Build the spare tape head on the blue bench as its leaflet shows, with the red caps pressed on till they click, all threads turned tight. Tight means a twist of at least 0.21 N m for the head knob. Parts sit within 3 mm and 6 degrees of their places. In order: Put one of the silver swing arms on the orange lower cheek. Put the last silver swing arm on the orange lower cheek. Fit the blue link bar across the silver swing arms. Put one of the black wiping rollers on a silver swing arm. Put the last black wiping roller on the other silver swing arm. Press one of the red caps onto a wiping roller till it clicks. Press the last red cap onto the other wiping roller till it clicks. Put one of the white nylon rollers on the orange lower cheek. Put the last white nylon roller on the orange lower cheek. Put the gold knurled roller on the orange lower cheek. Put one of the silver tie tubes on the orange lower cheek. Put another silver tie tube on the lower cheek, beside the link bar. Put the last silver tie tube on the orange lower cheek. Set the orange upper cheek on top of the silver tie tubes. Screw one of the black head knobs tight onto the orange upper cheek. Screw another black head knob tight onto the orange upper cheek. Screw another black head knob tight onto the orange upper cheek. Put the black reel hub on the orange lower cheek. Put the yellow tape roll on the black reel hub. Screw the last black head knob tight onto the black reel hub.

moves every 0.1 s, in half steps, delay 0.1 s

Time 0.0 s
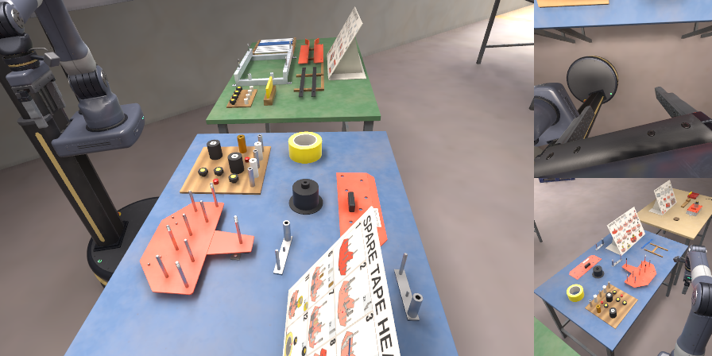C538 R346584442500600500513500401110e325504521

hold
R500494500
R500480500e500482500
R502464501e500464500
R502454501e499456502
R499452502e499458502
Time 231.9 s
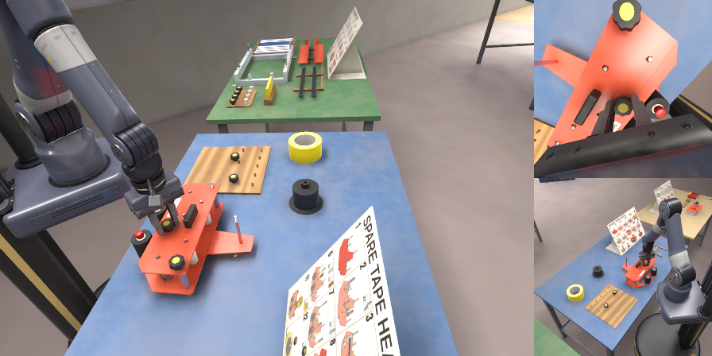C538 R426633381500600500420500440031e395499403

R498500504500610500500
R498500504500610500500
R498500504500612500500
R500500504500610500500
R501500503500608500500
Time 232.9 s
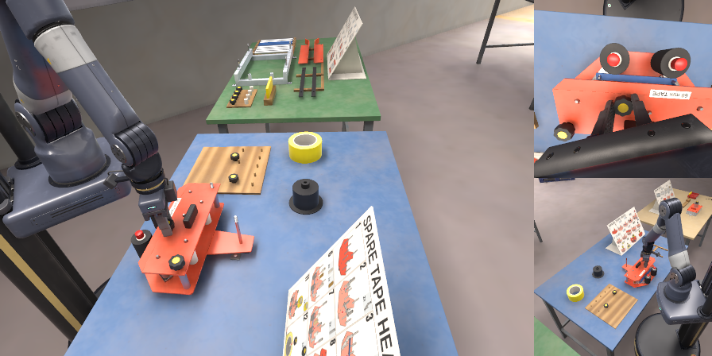C538 R426633381499600500488500599031e395499403

R501500503498560499500
R502500501498518499500
hold
hold
R502500501498500499510
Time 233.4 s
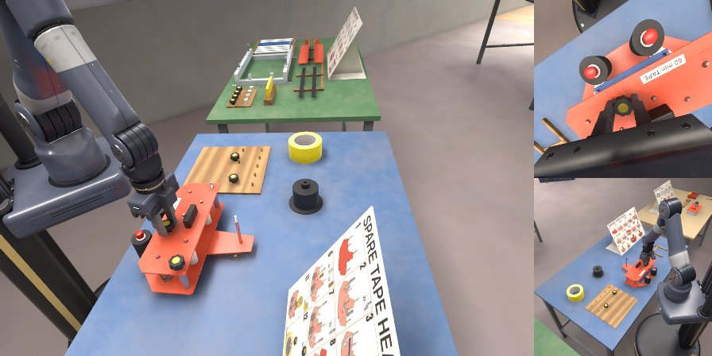C538 R426633382500600500534500594031e395499403

R502500501498500499508
hold
hold
R499498502500490500500
R499498502500452500500
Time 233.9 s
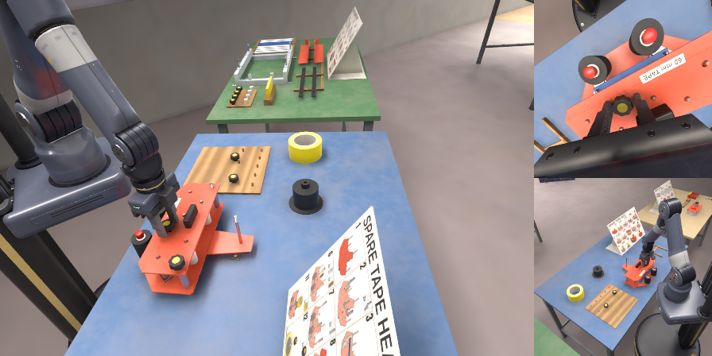C538 R426634382500600500534500594039e395499403

R498500499500416500500
R498500499500402500500
R500500500500400500500
R500498500500398500500
R500498500500400500500
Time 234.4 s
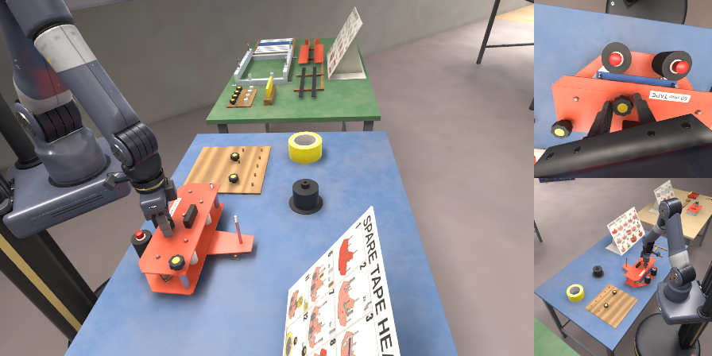C538 R426633382500600500463500593039e395499403

R500500500499400502500
R499500502499398502500
R499500502500398500500
R500498500500400500500
R500498500500400500500
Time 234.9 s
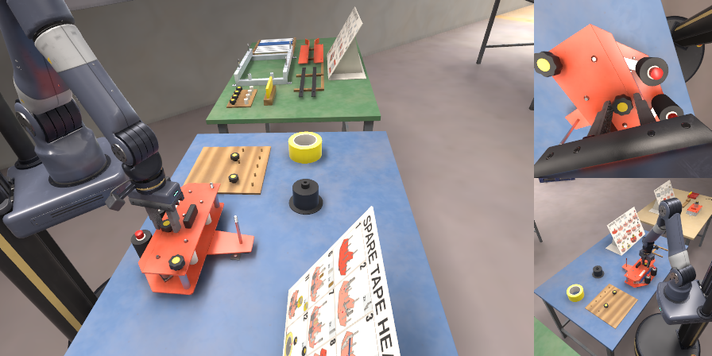C538 R426633382500600500402500521039e395499403

R500500500500398500500
R499500502499398502500
R499500502499398502500
R500500500502400501500
R498500499502400501500
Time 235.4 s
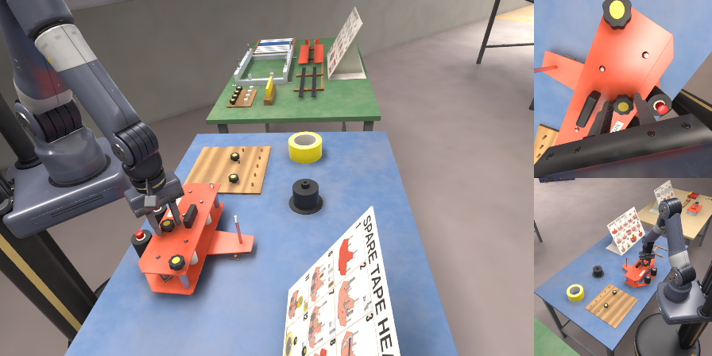C538 R426633382500600499427500432039e395499403

R500500500500398500500
R499498502500398500500
R499498502500400500500
R500500500500398500500
R500500500500400500500
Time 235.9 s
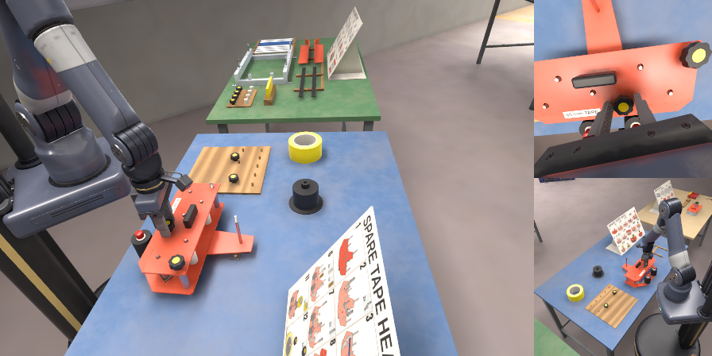C538 R426633382500600500514500401039e394499403

R500500500500398500500
R499498502498400499500
R499500502498398499500
R500500500499398502500
R500500500499408502500
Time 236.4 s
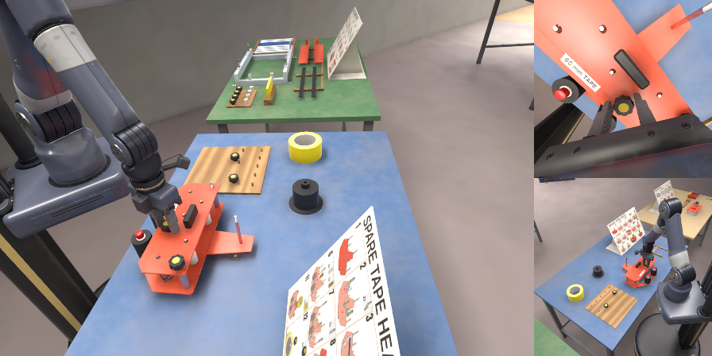C538 R426633382500600500589500455039e394499403

R500498500500444500500
hold
hold
R499500502500502500461
hold
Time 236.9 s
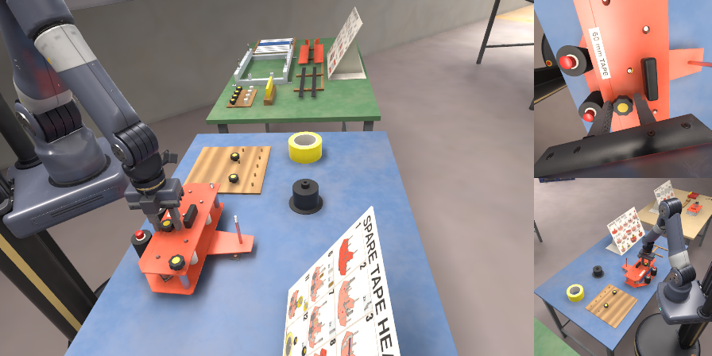C538 R426633382500600500600500497039e395499403

R499500502500500500500
R500500500
R500500500500510500500
R500500500500546500500
R500500500500584500500
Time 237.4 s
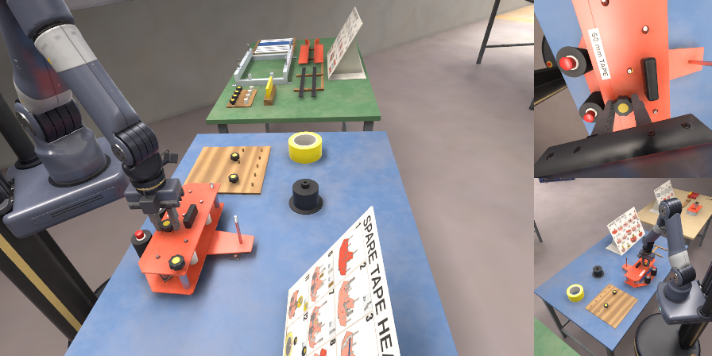C538 R426633382500600500600500494031e395499403

R500500500500598500500
R498500499500600500500
R498500499500602500500
R497500501500602500500
R497500501498602499500
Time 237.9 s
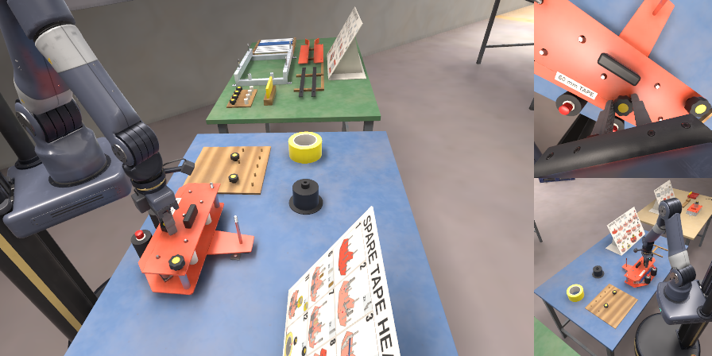C538 R426633382500600500559500419031e395499403

R497500501498602499500
R497500501498600499500
R497500501498600499500
R497500501500600500500
R496500503500602500500
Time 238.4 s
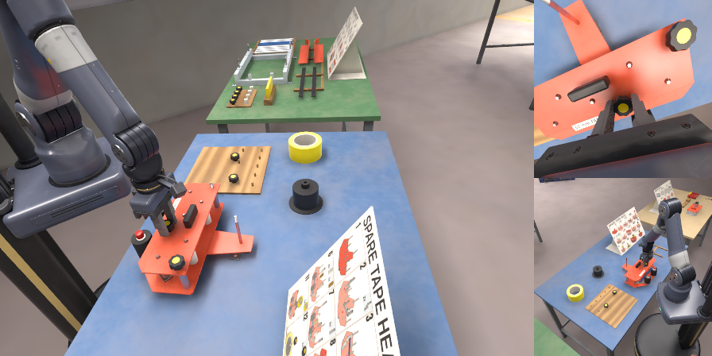C538 R426633381500600500468500405031e395499403

R498500504500602500500
R498500504500602500500
R498500504500600500500
R498500504500600500500
R498500504500602500500
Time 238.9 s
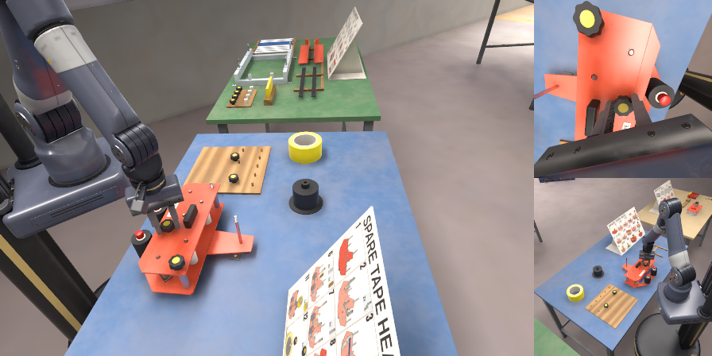C538 R426633381500600500404500472031e395499403

R498500504500602500500
R500500504500602500500
R500500504500602500500
R501500503498602499500
R501500503498598499500
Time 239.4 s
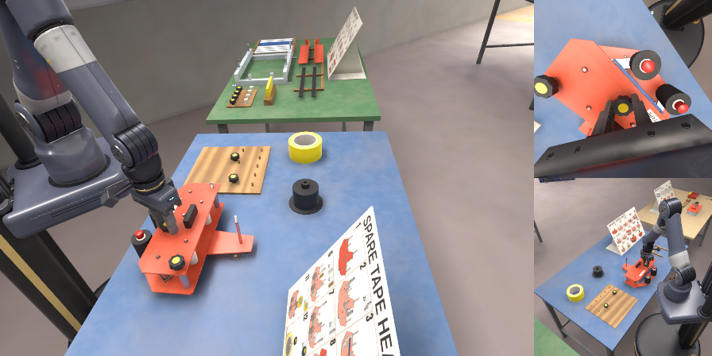C538 R426634381500600500422500563031e395499402

R501500503500584500500
R501500503501570498500
R499500502500548500500
R499500502500532500500
R499500502500518500500
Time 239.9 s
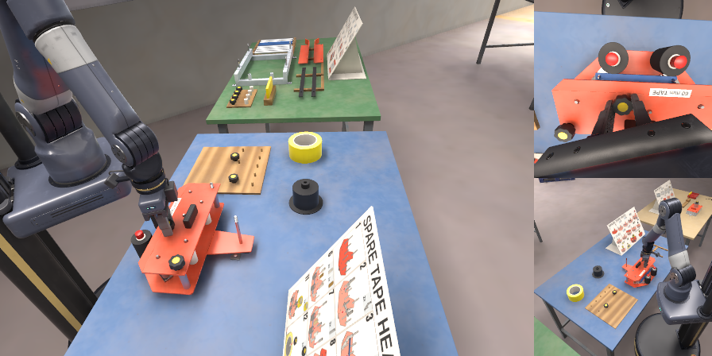C538 R426634382500600500482500598030e395499403

hold
hold
R499500502500502500510
hold
hold
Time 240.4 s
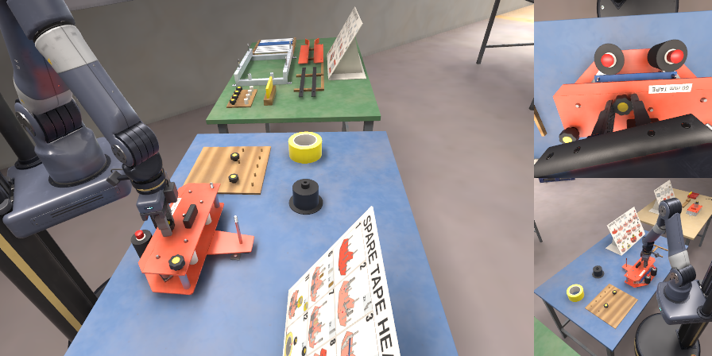C538 R426634382500600500489500599034e395499403

hold
R500492500
R499466502
R502444513500494500500
R512448550500474500500
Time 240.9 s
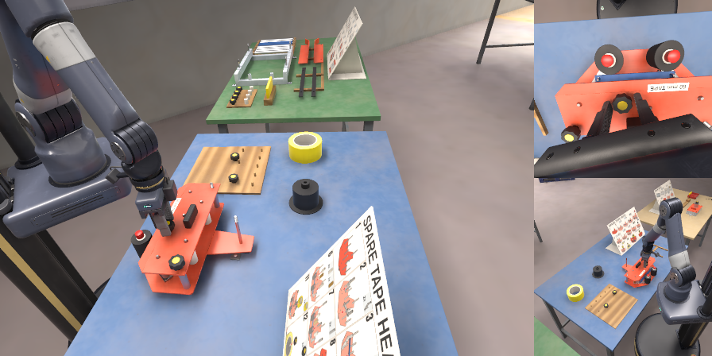C538 R426631382500600500490500599040e393497404

R522464586500454500508
R529484606500442500500
R531498616500438500500
R531506616500436500500
R532512619503434499500
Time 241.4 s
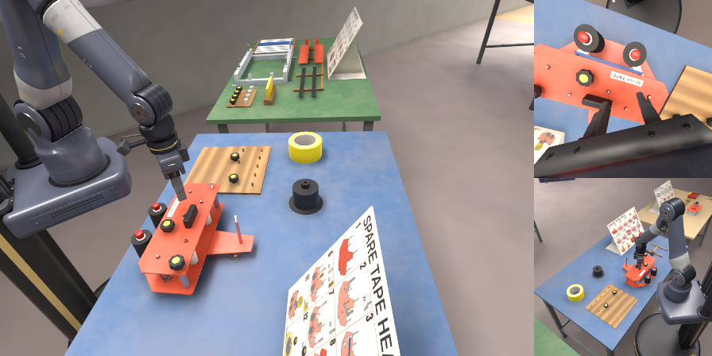C538 R432623404500600499450500587048e389492419

R531518616503436499500
R532522614502438501500
R533530613502438501500
R530536609503440499500
R529540611503440499500
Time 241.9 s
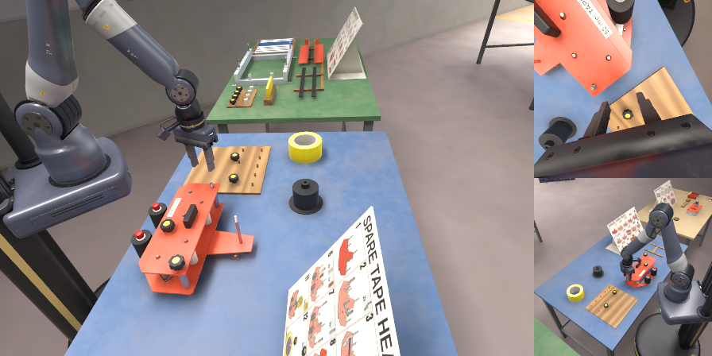C538 R441628436499600499410500543048e398496433

R531544612503440499500
R530544609503440499500
R530542609501440498500
R530542609500440500500
R528540601502444501500
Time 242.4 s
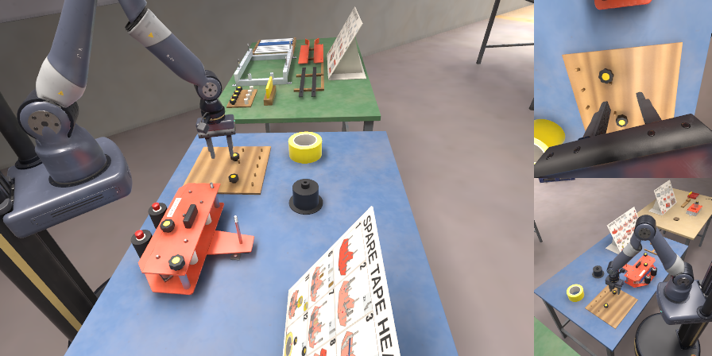C538 R449639466500600499401500488048e410507451

R521534579503456499500
R515526553503470499500
R508514527503484499500
hold
R499498497500500500500
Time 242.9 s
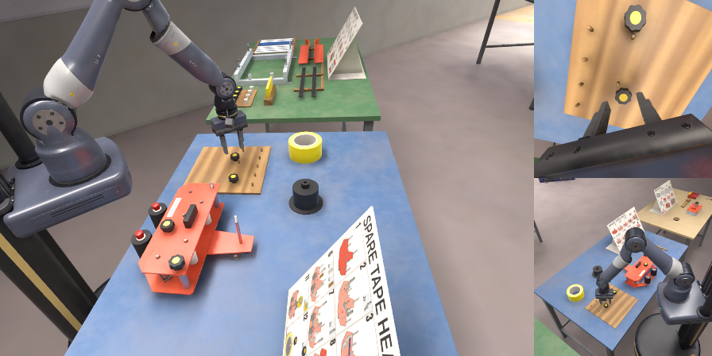C538 R454647485500600500411500454048e415516463

R499498497
hold
R498504499
R497524496
R496540495
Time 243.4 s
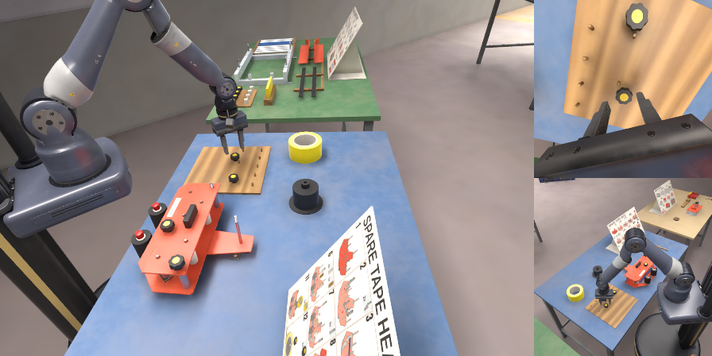C538 R454648485500600500411500454048e415517463

R497540496
R498530499
hold
R498502499
R499498497501500498460
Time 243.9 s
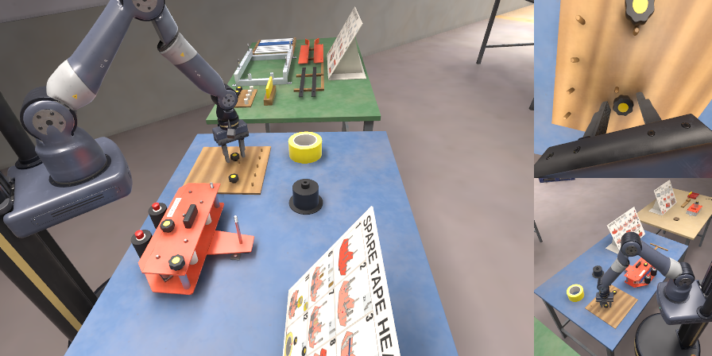C538 R454656484499600500411499454048e419522465

R499500497501500498460
R500498500500500500460
R498498499500500500467
hold
hold
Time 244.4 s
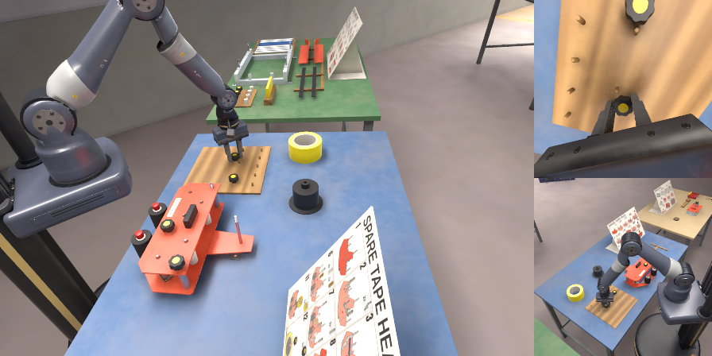C538 R453656484500600500411500454030e419522465

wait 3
R499498497
hold
hold
R499494497
R497466496
R497438494500494500500
R497438476500470500500
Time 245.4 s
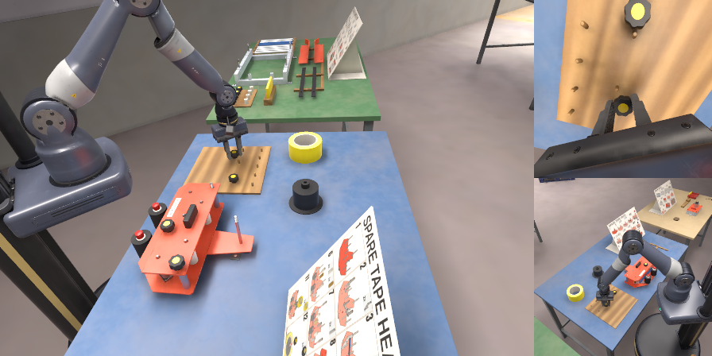C538 R453651484500600500412500453030e417520464

R494450456500446500500
R493466446499434502500
R493476444499430502500
R493480444500430500500
R493480446500430500500
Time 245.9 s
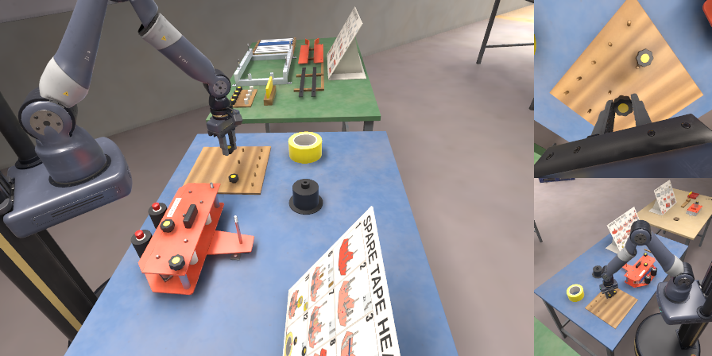C538 R452640472500600501449500414030e412510455

R492480443498428499500
R493480444498430499500
R493480444500430500500
R492480443500428500500
R493480444498428499500
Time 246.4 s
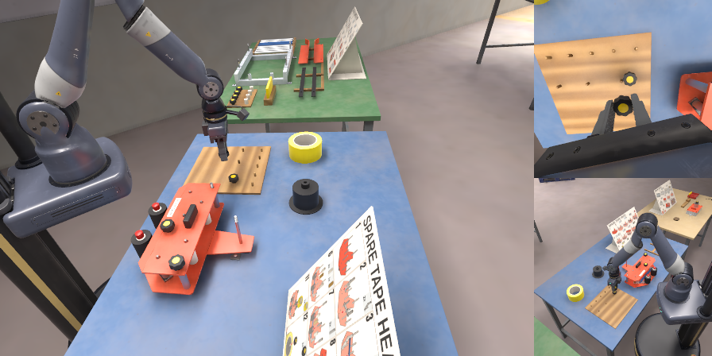C538 R450635456500600501514501401030e408504446

R493480444497430501500
R493480444500430500500
R491480445500430500500
R492480443498428499500
R493480444498428499500
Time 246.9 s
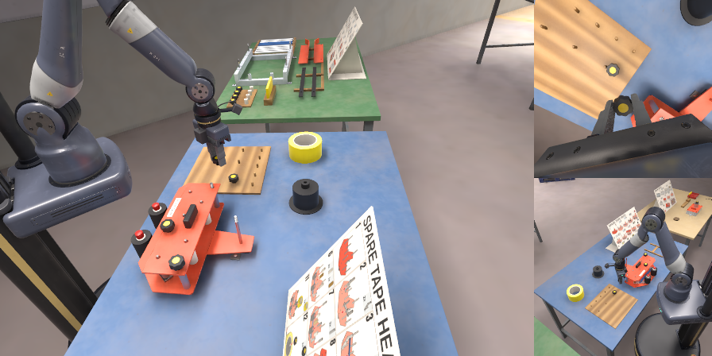C538 R449629441500600501573500431030e404500437

R493480446499430502500
R493482446499430502500
R493486444500430500500
R493488446498430499500
R494490452498438499500
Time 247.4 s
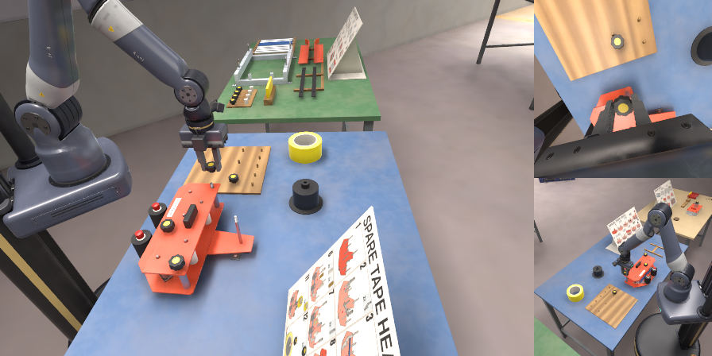C538 R447625426500600501600500491030e399497429

R496492461500450500500
R498496478500472500500
hold
R500500500498498499500
hold
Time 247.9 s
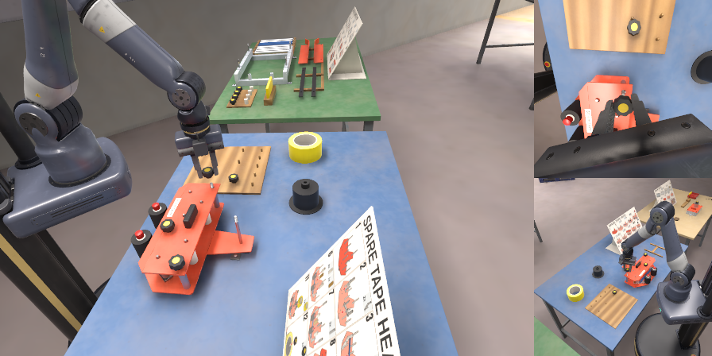C538 R446624419500600500598500522030e398496425

R500502500
R499516502
R499530502
R500530500
R500522500
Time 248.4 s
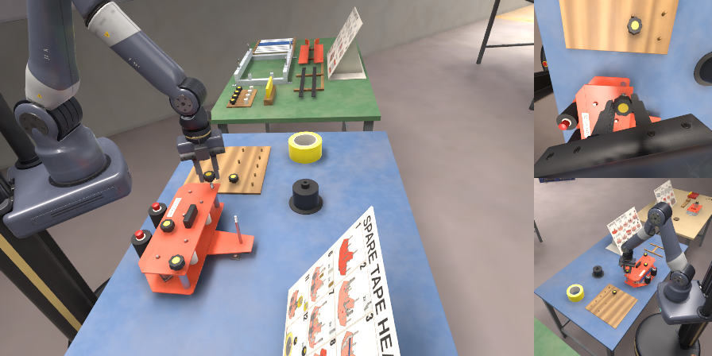C538 R446628420500600500598500522030e401498425

R498516499
R498516499
R498510499
hold
hold
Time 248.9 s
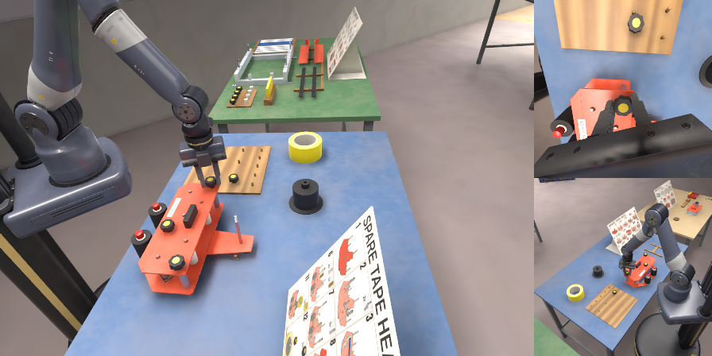C538 R446632420500600500598500522030e404500424

R499500497500544500500
R501500498500588500500
R499500497500606500500
R498500499500606500500
R498500499500606500500
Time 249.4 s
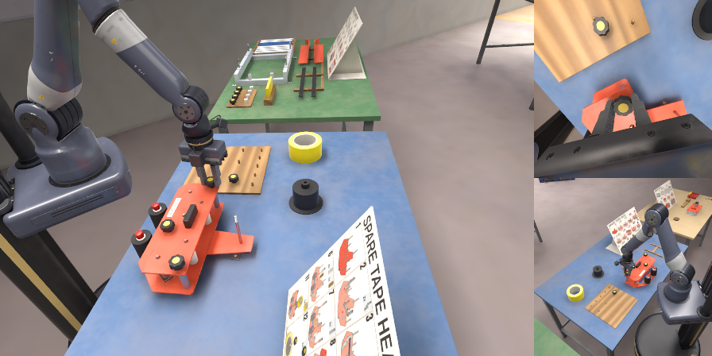C538 R447632420500600500592500460030e405500424

R498500499501606498500
R498500499501606498500
R498500499500604500500
R498500499500604500500
R498500499500604500500
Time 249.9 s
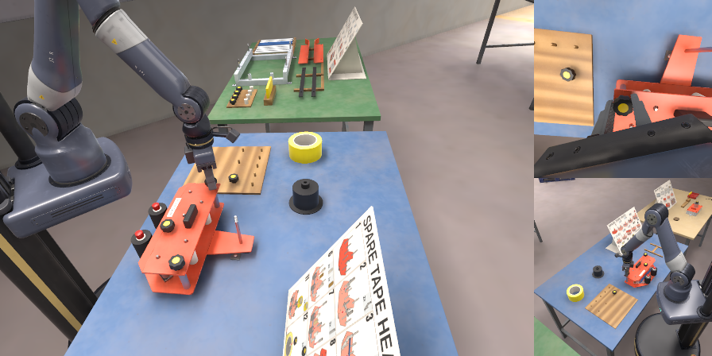C538 R447632420500600500516500401030e405500424

R498500499500606500500
R498500499500606500500
R498500499500606500500
R497500501500604500500
R497500501500604500500
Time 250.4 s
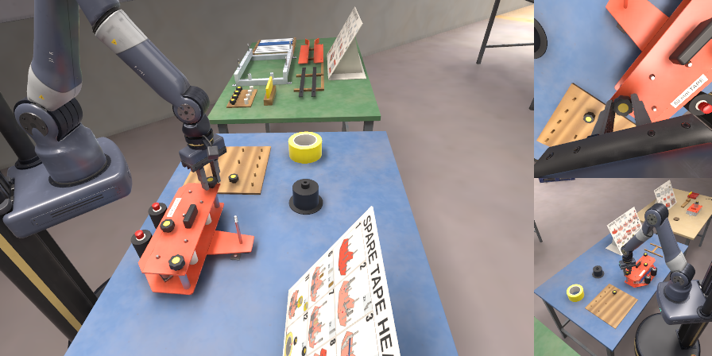C538 R447632419500600500426500433030e405500424

R499500502500606500500
R499500502500606500500
R499500502500604500500
R499500502500606500500
R499500502500606500500
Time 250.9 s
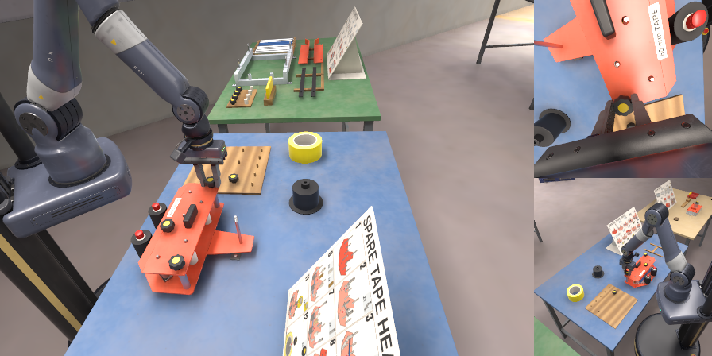C538 R446632419500600500404500527030e405500424

R500500500500604500500
R500500500500604500500
R500500500500606500500
R500500500500596500500
R500500500500560500500
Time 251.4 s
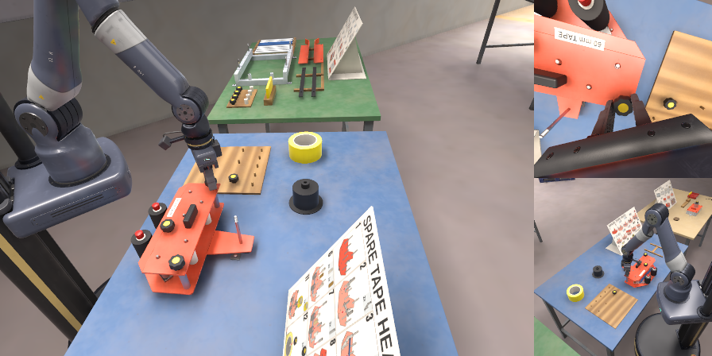C538 R446632420500600500470500595030e405500424

hold
hold
hold
R500500500500500500510
R500500500500500500509
R500500500
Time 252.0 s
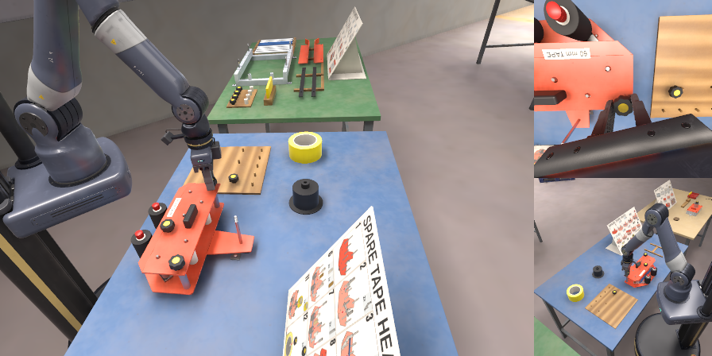C538 R446632420500600500487500599033e405500424

hold
R500500500500476500500
R500500500500432500500
R500498500500400500500
R498498499500392500500
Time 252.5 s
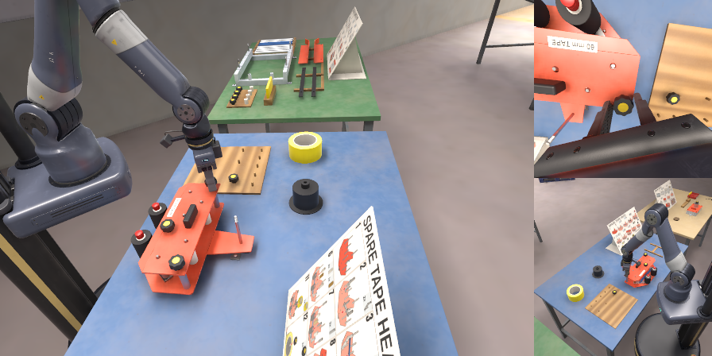C538 R447633420500600500464500593039e405500424

R498500499500390500500
R500500500500390500500
R500500500500390500500
R499498502500390500500
R497498501500390500500
